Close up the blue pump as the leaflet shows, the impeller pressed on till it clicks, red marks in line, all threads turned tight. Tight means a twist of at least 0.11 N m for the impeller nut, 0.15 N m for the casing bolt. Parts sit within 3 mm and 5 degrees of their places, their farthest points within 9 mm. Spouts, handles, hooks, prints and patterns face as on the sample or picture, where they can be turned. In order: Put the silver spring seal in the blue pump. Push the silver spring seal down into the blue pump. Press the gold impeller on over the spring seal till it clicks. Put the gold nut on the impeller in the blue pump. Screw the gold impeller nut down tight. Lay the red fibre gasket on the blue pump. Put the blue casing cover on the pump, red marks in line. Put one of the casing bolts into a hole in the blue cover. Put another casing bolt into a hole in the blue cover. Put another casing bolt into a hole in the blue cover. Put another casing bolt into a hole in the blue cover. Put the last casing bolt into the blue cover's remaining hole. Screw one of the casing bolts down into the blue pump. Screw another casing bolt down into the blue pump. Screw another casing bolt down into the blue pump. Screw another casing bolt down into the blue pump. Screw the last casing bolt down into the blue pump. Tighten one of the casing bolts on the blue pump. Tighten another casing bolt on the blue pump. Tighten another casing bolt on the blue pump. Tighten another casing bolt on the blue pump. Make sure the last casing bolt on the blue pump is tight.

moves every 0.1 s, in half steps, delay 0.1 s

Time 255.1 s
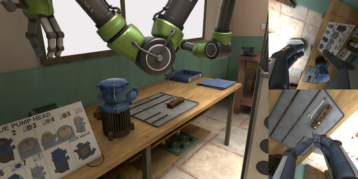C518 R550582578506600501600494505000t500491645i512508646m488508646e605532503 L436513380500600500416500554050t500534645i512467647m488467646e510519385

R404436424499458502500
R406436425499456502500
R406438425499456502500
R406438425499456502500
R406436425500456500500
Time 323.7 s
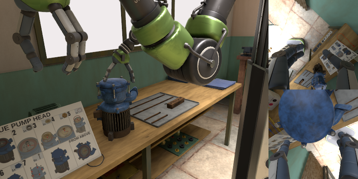C518 R474564492487599496593514533126t500425646i512574646m488574647e582532494 L461513333500600501403500525050t500534645i512467647m488467646e529519360

hold
hold
R506496499
hold
hold
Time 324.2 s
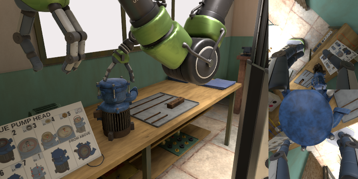C518 R474564493487599496593514533126t500425646i512574647m488574647e582532494 L461513333500600501403500526050t500534645i512467647m488467646e529519360

hold
hold
hold
hold
hold
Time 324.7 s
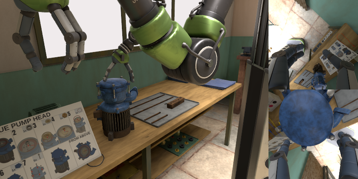C518 R474564493487599496593514533126t500425646i512574647m488574647e582532494 L460513333500600500403500526050t500534645i512467647m488467646e529519360

R503482499
R497466498
R466460493501498498500
R433468486502496497500
R401480481503494492500
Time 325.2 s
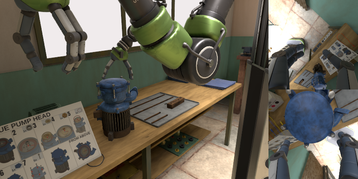C518 R470559492487599496593513534126t500425646i512574647m488574647e576531495 L461513333500600500403500526050t500534645i512467647m488467646e529519360

R381488475504494490500
R373494473505492489500
R370496471504492490500
R372496472504492490500
R373496473504492490500
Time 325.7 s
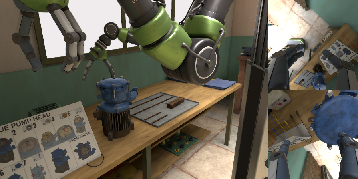C518 R444558487496600498592505539126t500425646i512574647m488574647e548521494 L460513333500600500403500526050t500534645i512467647m488467646e529519360

R382500474503492492500
R396508478503494495500
R427524485
R460538492
R485542498
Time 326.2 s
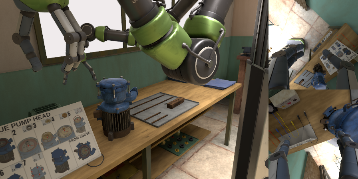C518 R424561482501600500591499542126t500425646i512574647m488574647e527506492 L460513333500600500403500526050t500534645i512467647m488467646e530519360

R502536497
R522522472
R541510450
R540502466
R526498504
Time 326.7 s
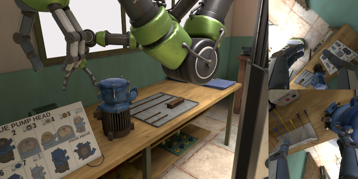C518 R428566476500600500591500542126t500425646i512574647m488574647e531510489 L460513333500600500403500526050t500534645i512467647m488467646e530519360

R497498557
R472500591
R457500588
R458500563i500504499
R480498506m500503499
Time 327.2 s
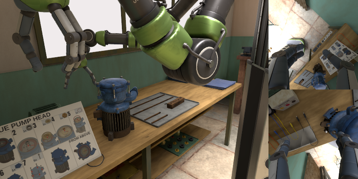C518 R423566489500600500591500542126t500425646i512573647m488573647e526505495 L460513333500600500403500525050t500534645i512467647m488467646e529519360

R508496449500498500500i500501500
R538498413
R552496410
R545498450
R527498503
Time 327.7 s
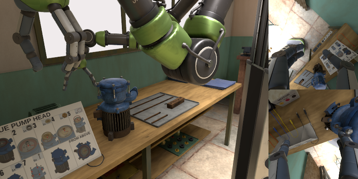C518 R428566476500600500590500543126t500425646i512575647m488574647e531510490 L461513333500600501403500526050t500534645i512467647m488467646e530519360

R496500559
R468500593
R457500588
R458500563i500504498
R482498506i500501499
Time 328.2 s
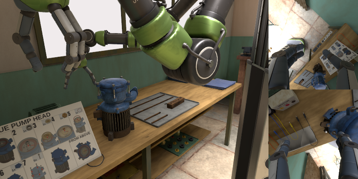C518 R423567489501600500591499542126t500425646i512574647m488573647e526505495 L460513333500600500403500526050t500534645i512467647m488467646e529519360

R510496447
R538496413
R552496410
R543496449
R525498501
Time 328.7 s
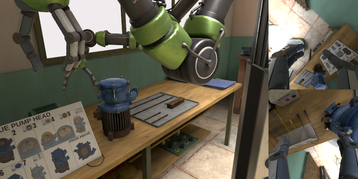C518 R428566476500600500590500543126t500425646i512574647m488574647e531510490 L461513333500600501403500526050t500534645i512467647m488467646e530519360

R495500558
R470500594
R457500588
R459500562i500504499
R483498504
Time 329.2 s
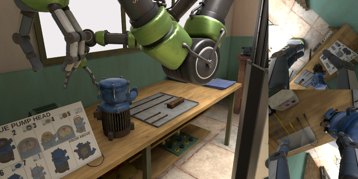C518 R423566489501600500591499542126t500425646i512574647m488573647e525505495 L460513333500600500403500526050t500534645i512467647m488467646e529519360

R510496447
R538496413i500499500
R551496411i500499500
R545498450
R527498503
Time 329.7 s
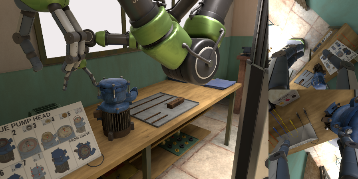C518 R428566476500600500590500543126t500425646i512574647m488574647e531510490 L461513333500600501403500526050t500534645i512467647m488467646e530519360

R495500558
R468500593
R457500588
R459500562i500504499
R483498504
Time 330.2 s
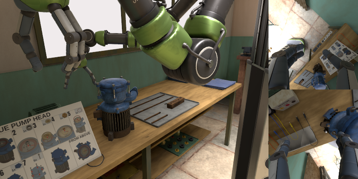C518 R423567489501600500591499542126t500425646i512574647m488573647e526505495 L460513333500600500403500526050t500534645i512467647m488467646e529519360

R508496449i500501500
R538496413
R552496410i500499500
R543498449
R525498501
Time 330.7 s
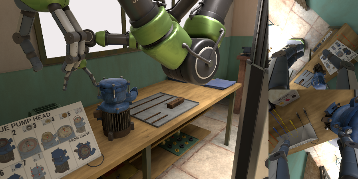C518 R428566476500600500590500543126t500425646i512574647m488574647e531510490 L461513333500600501403500526050t500534645i512467647m488467646e530519360

R493500560
R470500594
R457500588
R460500560i500504499
R482498506i500501500m500502499
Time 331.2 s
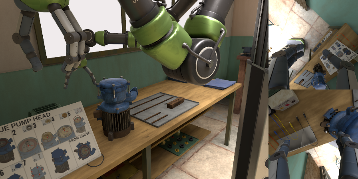C518 R423567489501600500591499542126t500425646i512574647m488573647e525505495 L460513333500600500403500526050t500534645i512467647m488467646e529519360

R508496449
R538496413
R552496410
R545498450
R527498503
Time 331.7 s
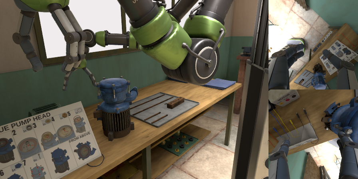C518 R428566476500600500590500543126t500425646i512574647m488574647e531510490 L461513333500600501403500526050t500534645i512467647m488467646e530519360

R495500558
R468500593
R457500588
R459500562i500504498
R483498504i500502499
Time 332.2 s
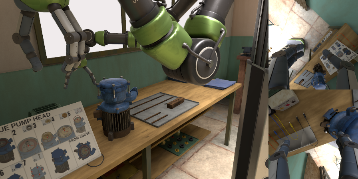C518 R423567489501600500591499542126t500425646i512573647m488573647e525505495 L460513333500600500403500526050t500534645i512467647m488467646e529519360

R508494449
R538496413
R552496410
R545498450
R528498496
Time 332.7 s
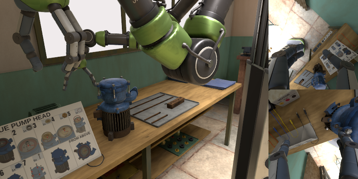C518 R428566476500600500590500543126t500425646i512574647m488574647e531510490 L461513333500600501403500526050t500534645i512467647m488467646e530519360

R513500520
hold
hold
hold
hold
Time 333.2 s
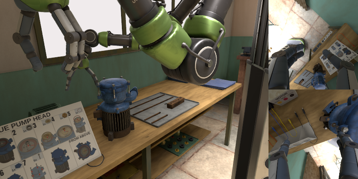C518 R429566479500600500591500542126t500425646i512574647m488574647e532511490 L460513333500600500403500526050t500534645i512467647m488467646e529519360

hold
R483498542
R466498578
R454498589
R458500563
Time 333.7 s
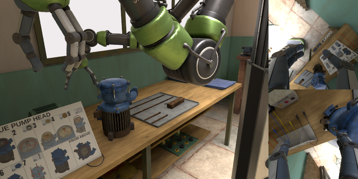C518 R425566486500600500591500542126t500425646i512573647m488572647e527507494 L461513333500600501403500525050t500534645i512467647m488467646e530519360

R481498507
R508496449
R538496413
R553496408
R544498448
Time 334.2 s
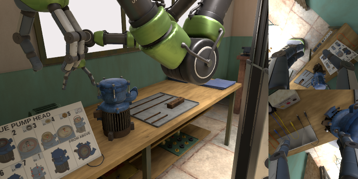C518 R426566479500600500590500543126t500425646i512574647m488574647e529508491 L460513333500600500403500526050t500534645i512467647m488467646e530519360

R525498501
R493500560
R468500596
R457500588
R461498558
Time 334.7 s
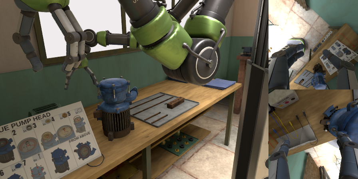C518 R425566487500600500591500542126t500425646i512573647m488572647e527507494 L460513333500600500403500525050t500534645i512467647m488467646e529519360

R483498501
R510496447
R537496415
R551496411
R544498452
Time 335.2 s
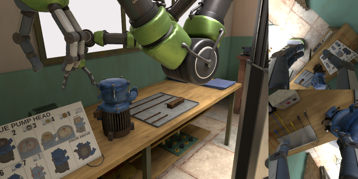C518 R426566479500600500590500543126t500425646i512574647m488574647e529508491 L460513333500600500403500526050t500534645i512467647m488467646e530519360

R527500503
R496500559
R469500591
R457498588
R460498560
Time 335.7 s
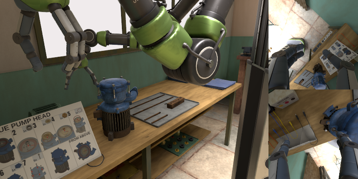C518 R425566486500600500591500542126t500425646i512573647m488572647e527507494 L460513333500600500403500525050t500534645i512467647m488467646e529519360

R483498504
R508496449
R537498415
R551496411
R545498450
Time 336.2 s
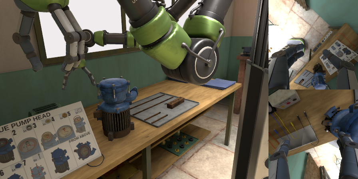C518 R426566479500600500590500543126t500425646i512574647m488574647e529508491 L460513333500600500403500526050t500534645i512467647m488467646e530519360

R525498501
R495500558
R469500591
R457500588
R460498560
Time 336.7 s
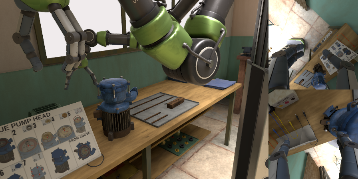C518 R424566487500600500591500542126t500425646i512573647m488572647e527507494 L460513333500600500403500525050t500534645i512467647m488467646e529519360

R483498501
R510494447
R538496413
R551496411
R545498450
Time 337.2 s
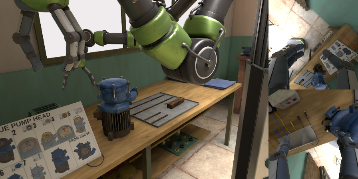C518 R426566479500600500590500543126t500425646i512574647m488574647e529508491 L461513333500600501403500526050t500534645i512467647m488467646e530519360

R527500503
R496500559
R468500593
R457498588
R460498560
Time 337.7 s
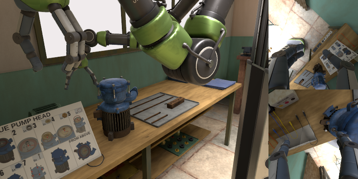C518 R424566487500600500591500542126t500425646i512573647m488571648e527507494 L460513333500600500403500526050t500534645i512467647m488467646e529519360

R484498499
R506496452
R517496442
hold
hold
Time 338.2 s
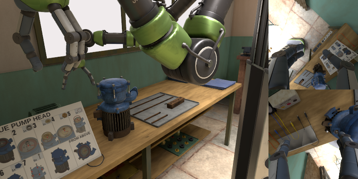C518 R423566483500600500590500543126t500425646i512574647m488574647e526506492 L461513333500600501403500526050t500534645i512467647m488467646e530519360

hold
hold
hold
hold
R504480500
